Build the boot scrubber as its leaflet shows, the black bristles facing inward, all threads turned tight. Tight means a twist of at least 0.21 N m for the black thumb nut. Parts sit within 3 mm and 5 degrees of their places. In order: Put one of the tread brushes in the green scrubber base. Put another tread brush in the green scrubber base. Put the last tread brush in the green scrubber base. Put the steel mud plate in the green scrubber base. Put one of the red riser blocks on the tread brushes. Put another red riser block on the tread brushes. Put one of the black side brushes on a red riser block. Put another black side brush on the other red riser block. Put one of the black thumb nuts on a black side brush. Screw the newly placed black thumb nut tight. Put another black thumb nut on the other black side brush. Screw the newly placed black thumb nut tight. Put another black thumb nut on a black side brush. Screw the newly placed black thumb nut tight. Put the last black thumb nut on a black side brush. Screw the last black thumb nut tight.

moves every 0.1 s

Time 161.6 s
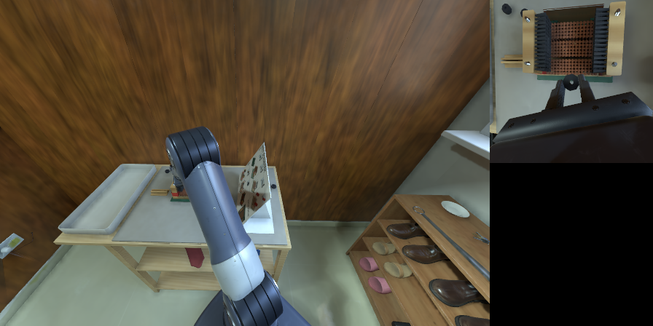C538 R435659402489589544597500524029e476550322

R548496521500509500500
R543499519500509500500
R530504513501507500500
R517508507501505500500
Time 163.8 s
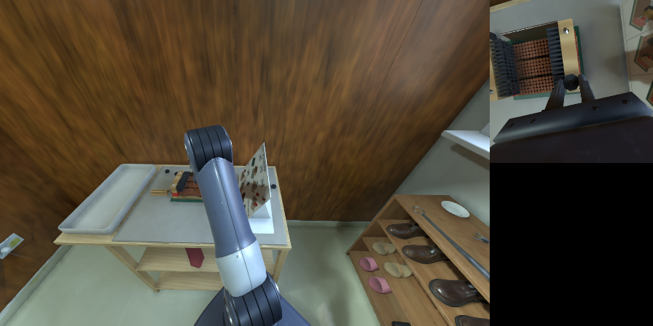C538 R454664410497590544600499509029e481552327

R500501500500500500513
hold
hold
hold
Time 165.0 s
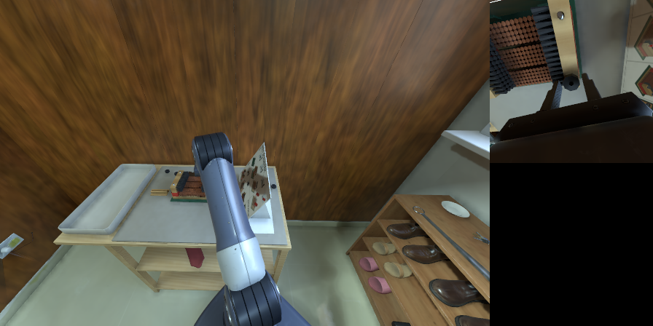C538 R454664409500600501600500509042e481563338

R500499499498500500460
R500499499500500500467
hold
hold
hold
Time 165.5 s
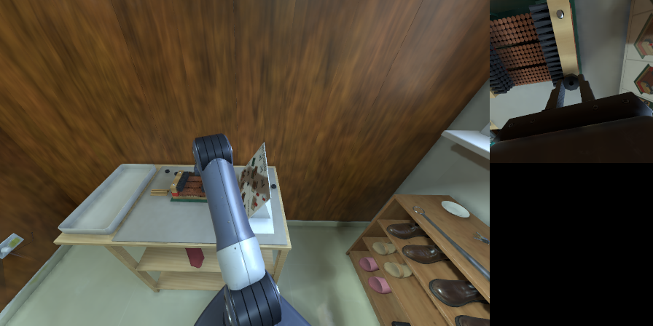C538 R454664409500600499600500509029e480564339

hold
R501500499501523500500
R501500499501546500500
R501500499500555500500
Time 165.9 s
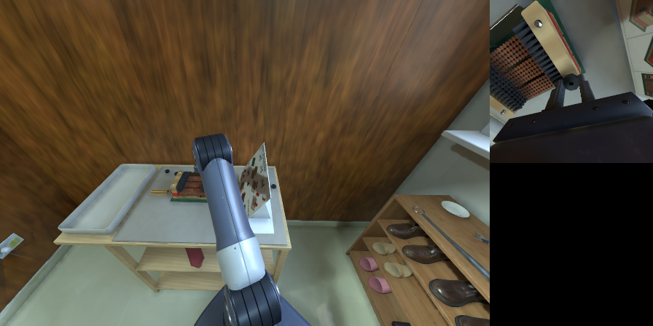C538 R454664409500600500594499466029e480564339

R501500499500555501500
R501500499500556501500
R501500499500557501500
R501500499500556501500
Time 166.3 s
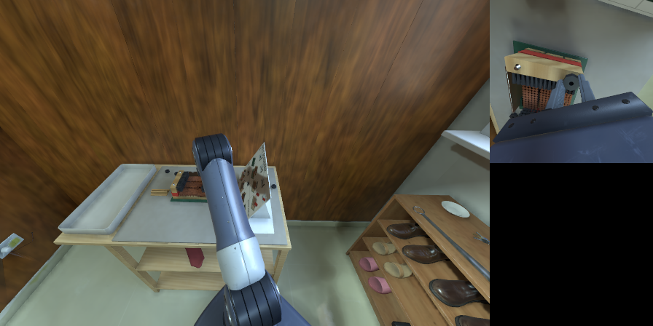C538 R454664409501600500537499407029e480564339

R501500499500555501500
R501500499500555501500
R501500499500555501500
R501500499500556501500
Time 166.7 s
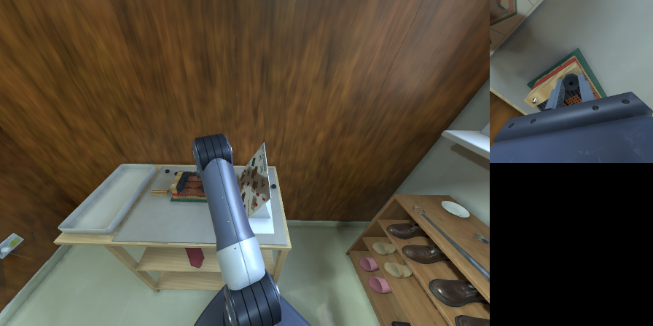C538 R454664409501600499456500410029e480564339

R501500499500556501500
R501500499500556501500
R501500499500556501500
R501500499500555501500
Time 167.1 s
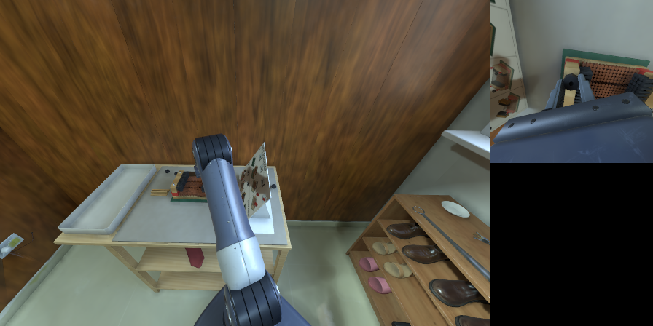C538 R454664409501600499404500472029e480564339

R501500499500556501500
R501500499501556501500
R501500499501555501500
R501500499500556501500
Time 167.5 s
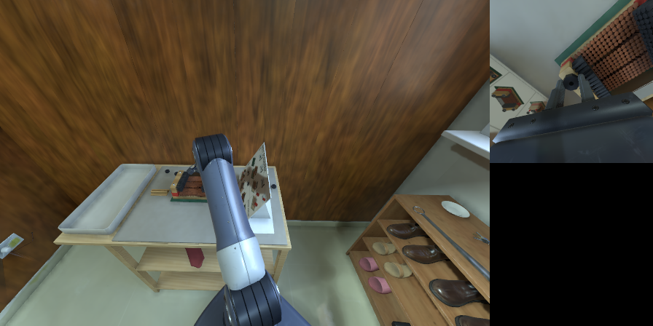C538 R454664409501600500410501544029e480564339

R501500499500556501500
R501500499500556501500
R500500499500555501500
R500500499501556501500
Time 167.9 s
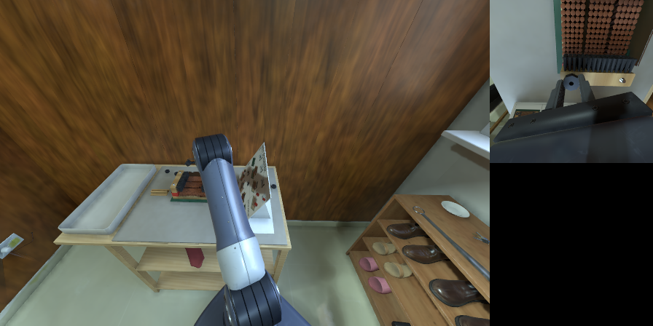C538 R454665409501600499482501598029e480564340

R500500499501556501500
R500500499500556501500
R501500499500554501500
R501500499501546501500
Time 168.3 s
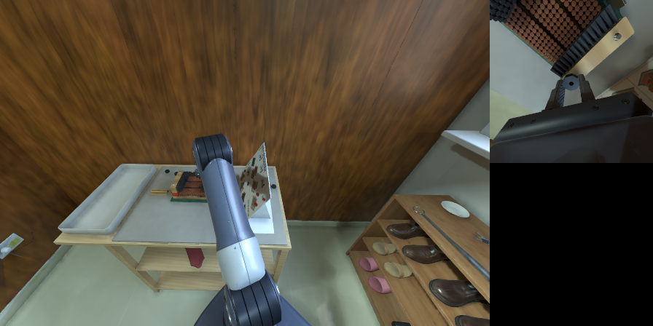C538 R454665409501600499559500581029e480564340

R501500499501529501513
R500500499500495500500
R500500499500462500500
R500499500501447500500
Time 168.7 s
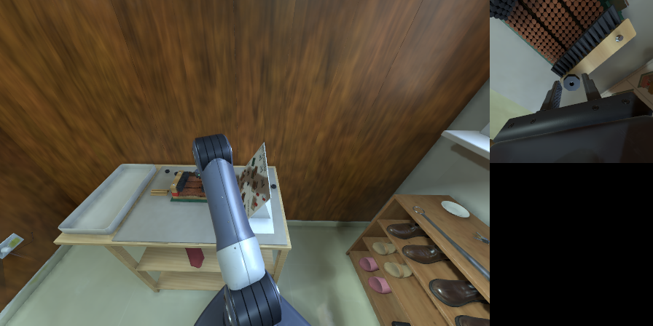C538 R454665409500600499540500591042e480564340

R501498500501445500500
R501498499500445500500
R501499499500444500500
R500499499500445500500
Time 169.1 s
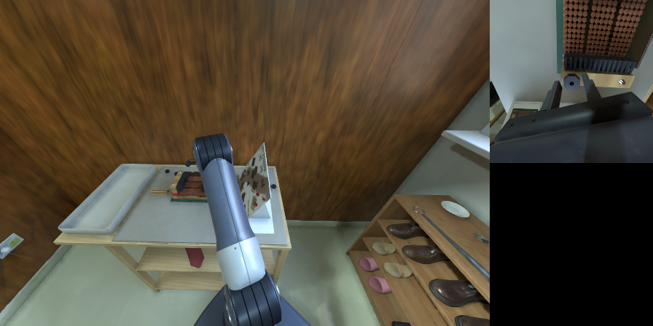C538 R454665409500600500460500591042e481564339

R500499499500446500500
R500499500500445499500
R501500500501445499500
R501500499500444500500
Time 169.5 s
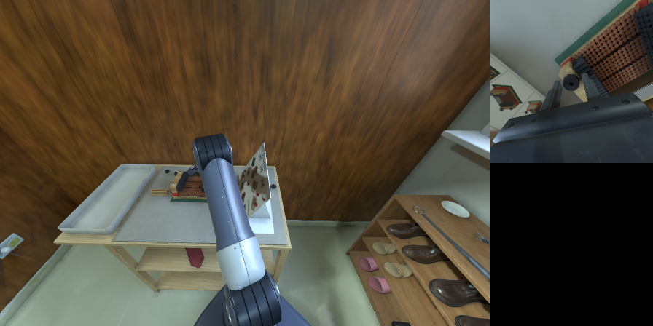C538 R454665409500600500405500531042e480564339

R501499499500445500500
R500499499500445500500
R500499499500445500500
R501499499500444499500
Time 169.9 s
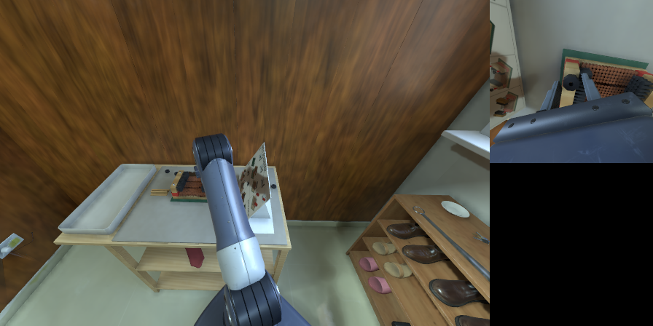C538 R454665409500600500413500450042e480564339

R501499499501445499500
R500499499500445500500
R500499500500444500500
R501500500500444500500
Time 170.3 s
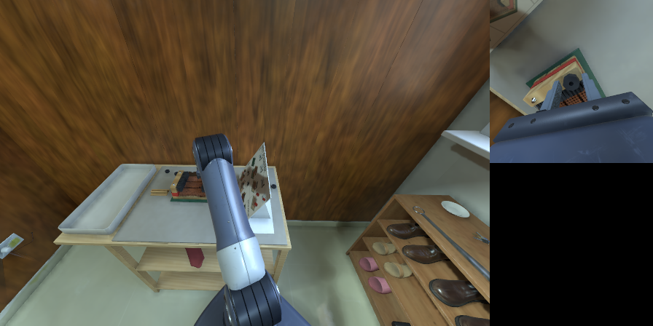C538 R454665409500600500478500402042e480564339

R501500499500445500500
R501499499500444499500
R501499499501444499500
R500499499501445500500
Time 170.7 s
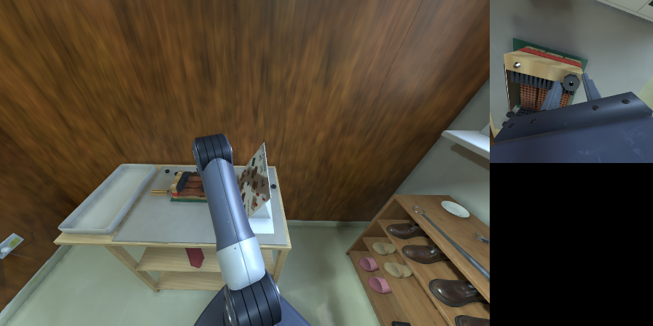C538 R454665409501600500558500419042e480564339

R500499499500446500500
R501499500500444500500
R501500499500446500500
R501499499500458500500
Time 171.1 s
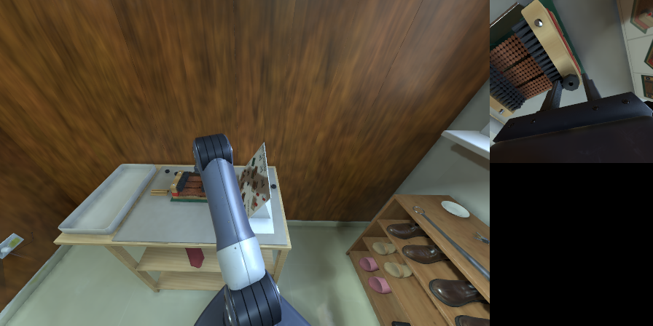C538 R454665409500600499599500485042e480564339

R500499499500472500500
R500499500501485500500
hold
hold
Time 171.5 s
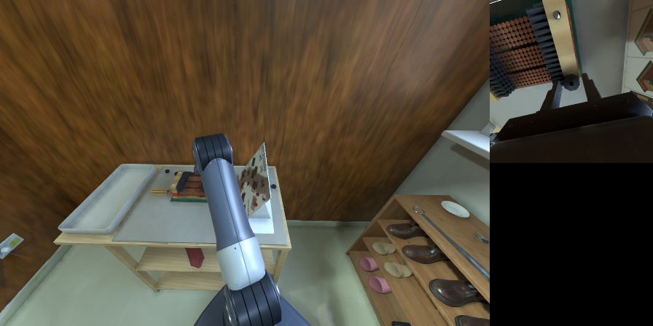C538 R454665409500600500600500504042e480564339

R501499499500500500460
R501499499500500500460
R501499499500500500460
hold
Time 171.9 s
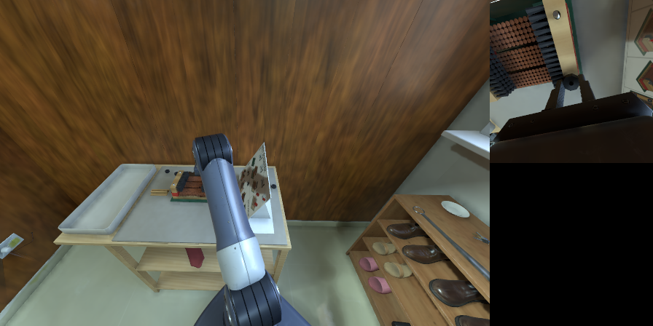C538 R454665409500600500600500504029e480564339

hold
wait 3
R501499499500524500500
R501500499500547500500
R501500499500555501500
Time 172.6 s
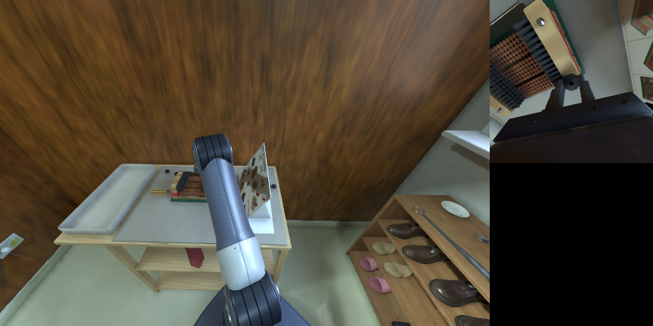C538 R454665409500600500595500470029e480564339

R501500499500554501500
R501500499500556501500
R501500499500556501500
R501500499500555501500
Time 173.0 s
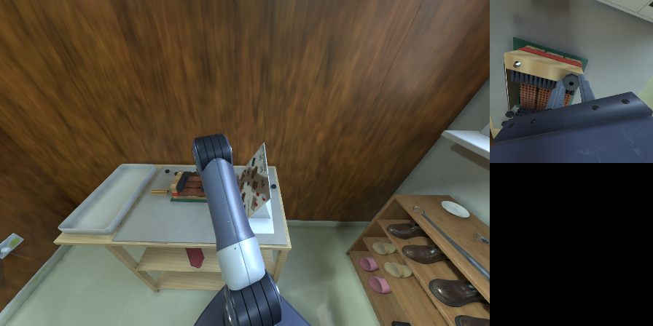C538 R454665409501600500551499414029e480564339

R501500499500555501500
R501500499500556501500
R501500499500555501500
R501500499501556501500
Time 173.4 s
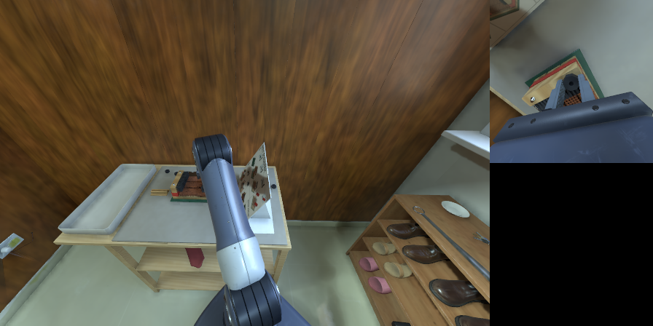C538 R454665409501600499471500404029e480564340

R501500499501557501500
R501500499500555501500
R501500499500555501500
R501500499500556501500
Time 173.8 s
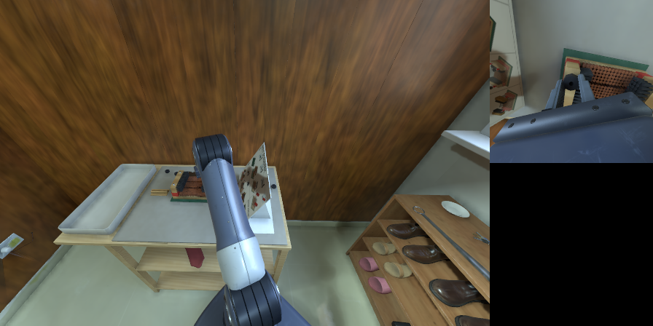C538 R454665409501600499406500467029e480564340

R501500499500556501500
R501500499501555501500
R501500499501555501500
R501500499500556501500
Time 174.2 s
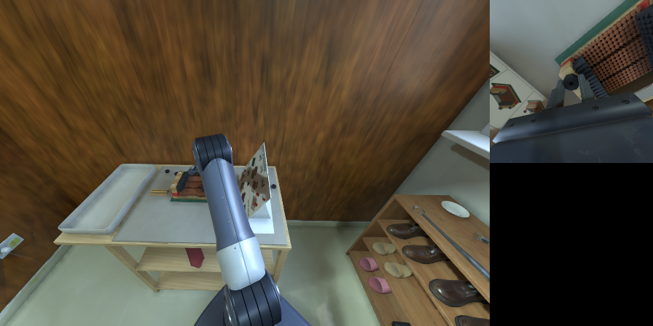C538 R454665409501600500413501548029e480564340

R500500499500556501500
R500500499500555501500
R500500499500555501500
R500500499501555501500
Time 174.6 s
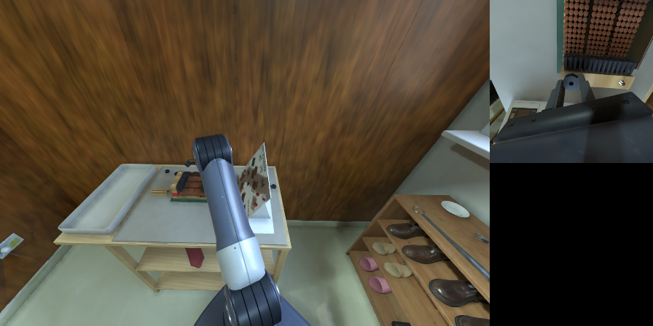C538 R454665409501600499477501597029e480564340

R500500499501556501500
R500500499501555501500
R500500499501553501500
R500500499501544501500
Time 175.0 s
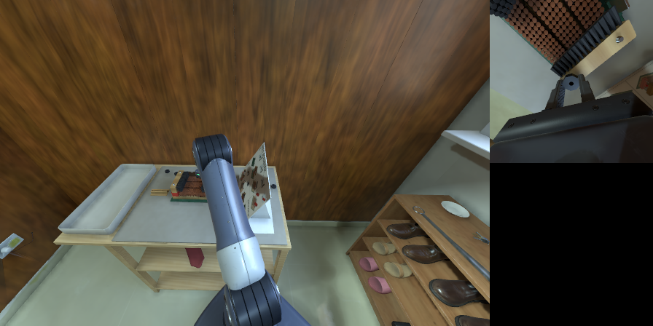C538 R454665409501600499548500588029e480564340

R500500499501527501513
R500500499501494500500
R501499499501461500500
R501498500500447500500
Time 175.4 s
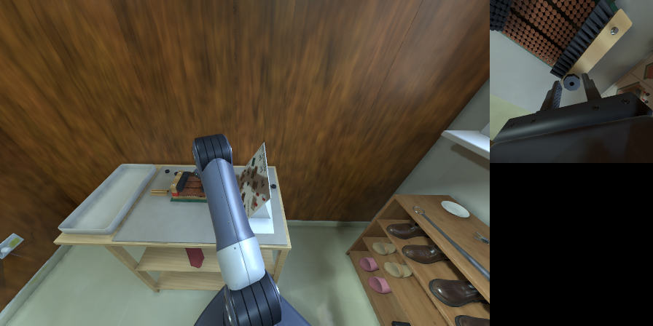C538 R454665409500600500553500585042e480564339

R501499500500444500500
R500500500500444500500
R500499499500445500500
R500499499500445500500
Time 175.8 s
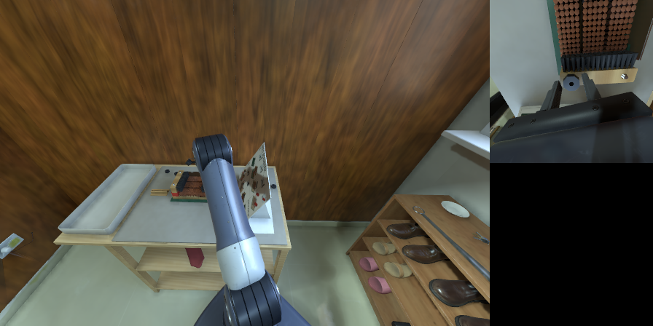C538 R454665409500600499472501596042e480564340

R501499499501445500500
R501499499501445500500
R501499499500444499500
R500499500500444499500
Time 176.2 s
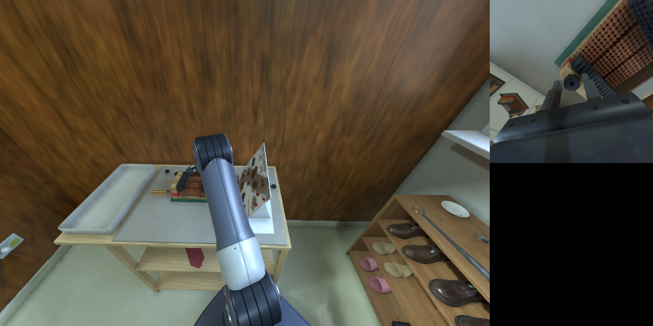C538 R454665409500600500410500544042e480564339

R500499500500443500500
R501499499500444500500
R501500499500444500500
R500499499500445499500
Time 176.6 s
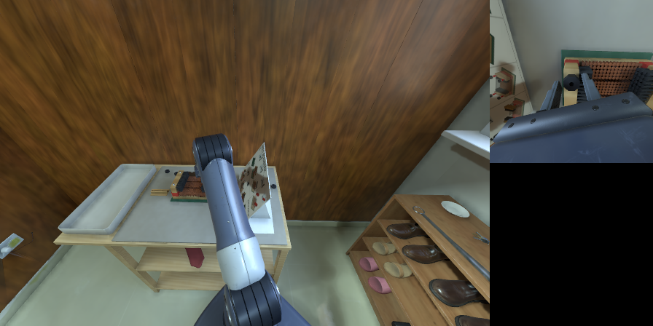C538 R454665409500600500407500462042e480564339

R501499499500444499500
R501499499500445500500
R501500500500444500500
R500499500501445500500
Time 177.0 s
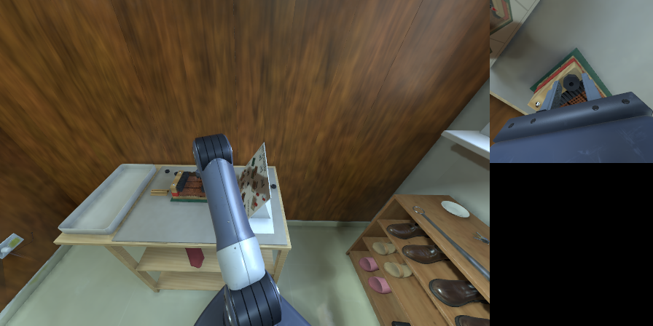C538 R454665409500600499467500406042e480564340

R500499499501445500500
R501499499500445500500
R501500499500444499500
R500499499500444499500
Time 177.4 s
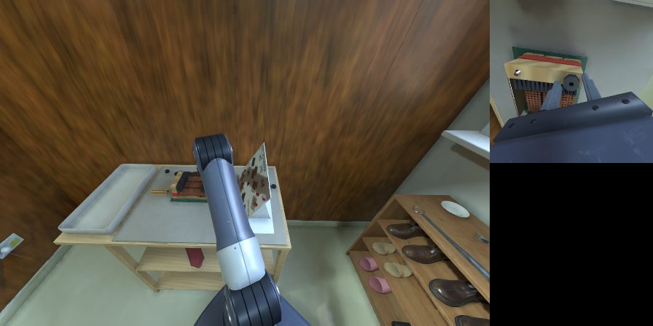C538 R454665409500600500548500412042e480564340

R500499499500445500500
R501499499500444500500
R501500499501446500500
R500499499501458500500
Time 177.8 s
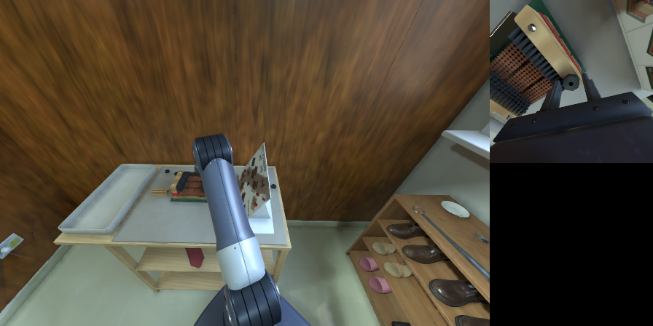C538 R454665409500600500597500475042e480564339

R500499500500472500500
R501499500500485500500
hold
hold
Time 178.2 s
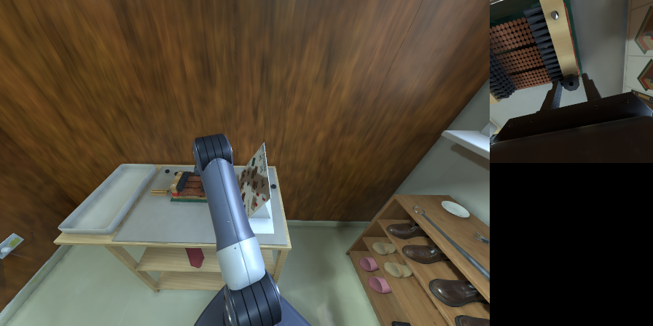C538 R454665409500600500600500502042e480564339

R500499499500501500460
R500499499500500500460
R500499499500500500465
hold
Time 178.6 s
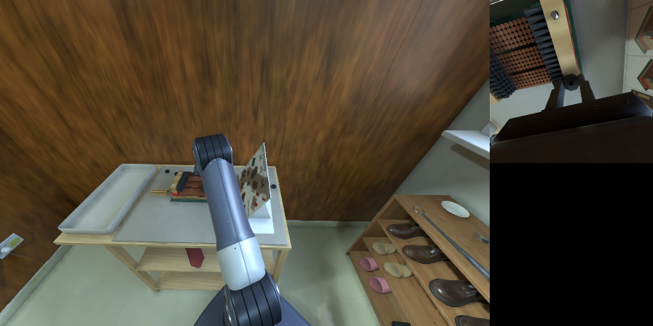C538 R454665409500600500600500502029e480564339

hold
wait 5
R500500499500523500500
R500500499500547500500
R500500499500555501500
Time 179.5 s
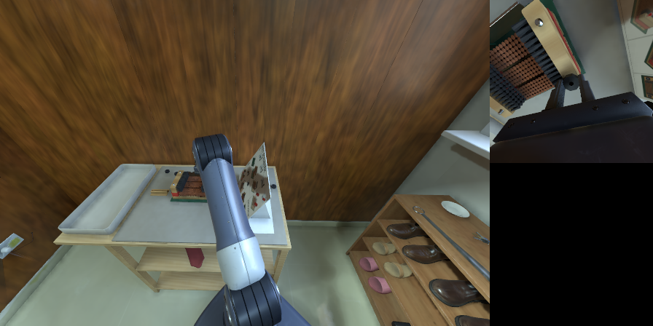C538 R454665409501600500595499468029e480564339

R500500499500555501500
R500500499500556501500
R500500499500555501500
R500500498500556501500
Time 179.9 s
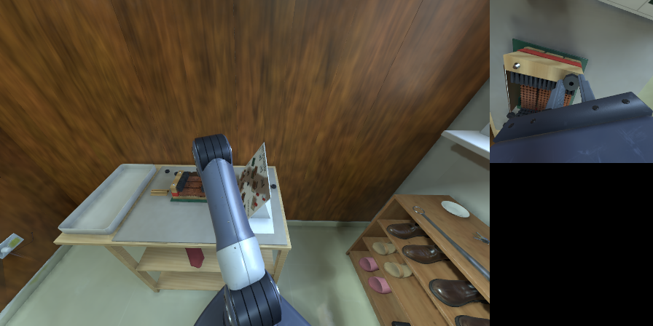C538 R454665409501600500540499408029e480564340

R500500498500555501500
R500500498500555501500
R500500498500557501500
R500500498501555501500
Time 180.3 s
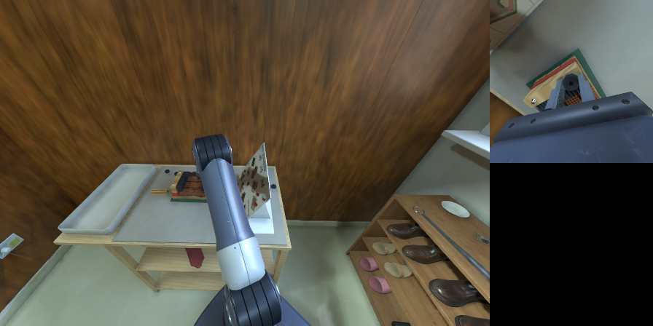C538 R454665409501600499458500409029e480564340

R500500498501554501500
R500500498500557501500
R500500498500556501500
R500500498500556501500
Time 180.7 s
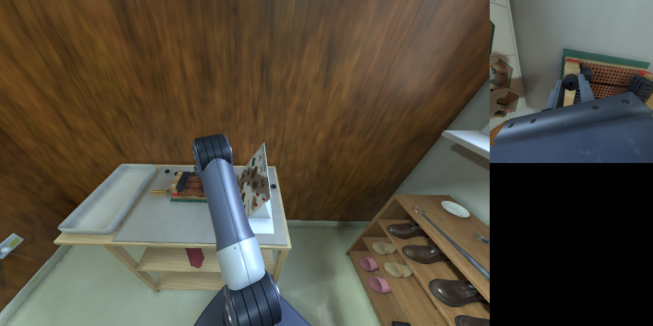C538 R454665409501600500408500460029e480564340

R500500498500555501500
R500500498500556501500
R500500498500555501500
R500500498500555501500
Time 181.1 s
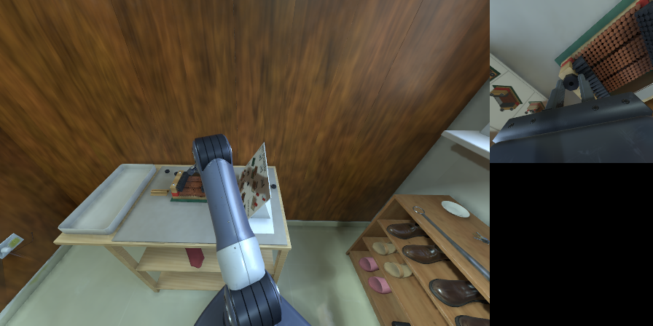C538 R454665409501600499414501551029e480564340

R500500498500555501500
R500500498501555501500
R500500498501556501500
R500500498501556501500
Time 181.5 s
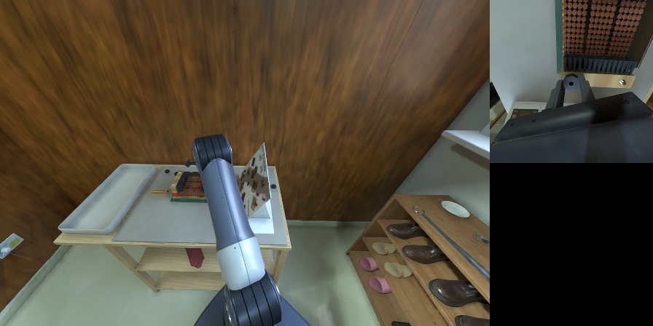C538 R454665409501600499480501598029e480564340

R500500498501555501500
R500500498501556501500
R500500498501553501500
R500500498501543501500
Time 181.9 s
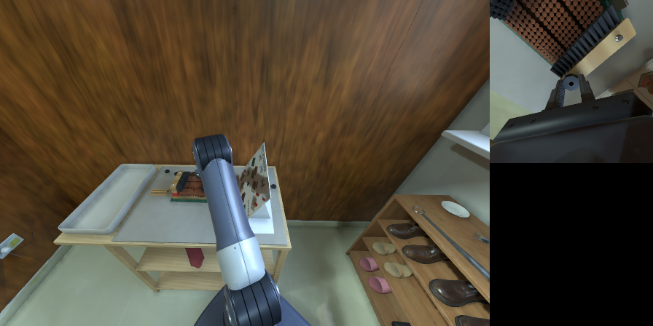C538 R454665409501600499558500581029e480564340

R500500499500524501513
R500500499500492500500
R500499499501461500500
R500499499501447500500
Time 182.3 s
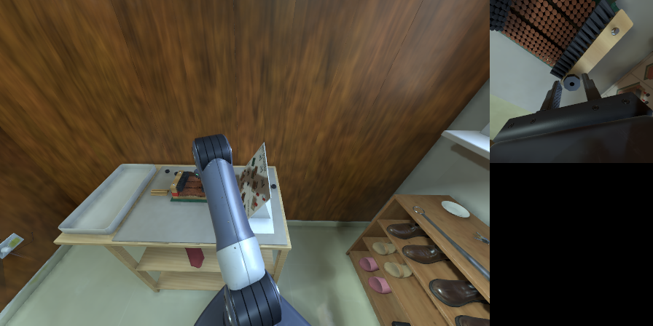C538 R454665409501600500553500585042e480564339

R501499499500444500500
R501499499500444500500
R501499500500444500500
R501499500500444500500
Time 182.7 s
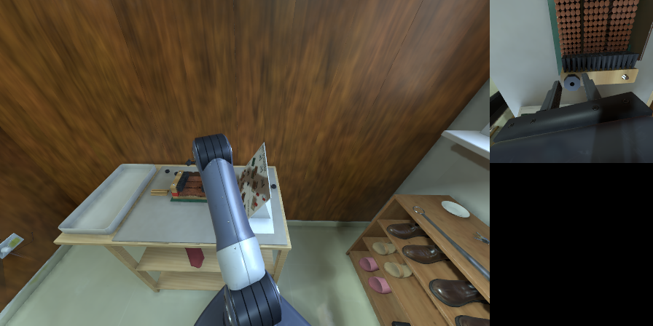C538 R454665409500600500471500596042e480564339

R500499499500445500500
R500499499500445500500
R500499499500444500500
R501500499500444500500
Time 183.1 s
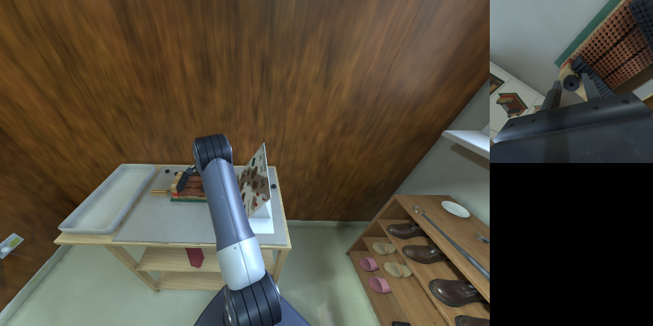C538 R454665409500600499410500543042e480564340

R501499499501445499500
R501499500501444499500
R500499500500445500500
R501500499500444500500
